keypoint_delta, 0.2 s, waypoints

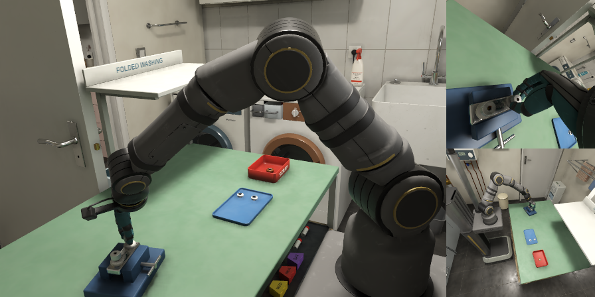R -224 429 624, 0 100 -1, -41 1 91, 12, tips 13 26 104, 20 50 105, 5 50 105. Base. Camera 512, -2 36 93, 100 6 0

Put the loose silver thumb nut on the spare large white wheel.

R500499498482500513516500495t502510497i499495499m500496498 B500500500
